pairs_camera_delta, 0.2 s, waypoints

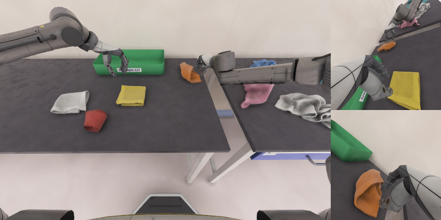R 209 -244 767, -8 33 94, -19 -93 32, 35, tips 14 25 134, 25 76 135, 7 76 135, -11 78 131. L -216 -177 580, 1 67 75, -76 49 -43, 29, tips 15 -28 135, 24 -73 136, 6 -74 135, -11 -75 131. Base. Head 0 49. Camera 483, 0 -66 -75

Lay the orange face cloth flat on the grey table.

R: position x=+0 y=+11 z=+13 thumb thumb_x=+0 thumb_y=+0 thumb_z=+0 index index_x=+0 index_y=+0 index_z=+0 middle middle_x=+0 middle_y=+0 middle_z=+0 | L: position x=+0 y=+0 z=+0 grip=+1 thumb thumb_x=+0 thumb_y=+0 thumb_z=+0 index index_x=+0 index_y=+0 index_z=+0 middle middle_x=+0 middle_y=+0 middle_z=+1 ring ring_x=+0 ring_y=+0 ring_z=+1 | base forward=+0 left=+0 turn_left=+0.0 | head pan=+0.1 tilt=+0.0
